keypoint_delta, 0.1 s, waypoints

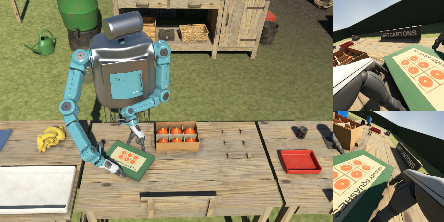R -253 1444 1006, 13 96 24, 89 -1 -46, 68, tips 16 -10 124, 15 103 124, 6 44 74. L -154 1445 1195, -18 91 -36, -89 1 46, 68, tips 16 10 124, 16 -103 125, 6 -43 74. Base. Camera 1468, 2 69 72, 100 -2 0

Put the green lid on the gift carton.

R498487498501499499501499498t500500500i500500501m500500500 L503487503503499497496499502t499500500i500500500m500500500 B500501500
